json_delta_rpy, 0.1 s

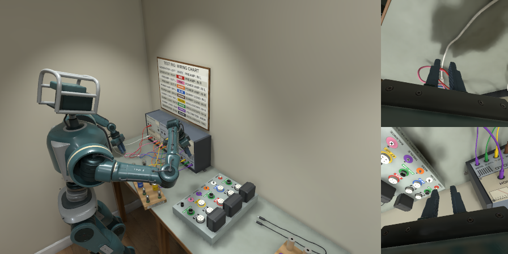R 554 -120 1061, 37 -3 -93, 5 100 -1, 25. L 311 465 844, 23 -22 -95, 72 69 1, 19. Base. Camera 18 -1103 1779, 44 78 -44, 86 -50 -2

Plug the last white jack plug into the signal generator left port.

{"left": {"position": {"x": 0.1, "y": -0.3, "z": -7.8}, "rotation": {"roll": 0.3, "pitch": -0.2, "yaw": -0.4}}}
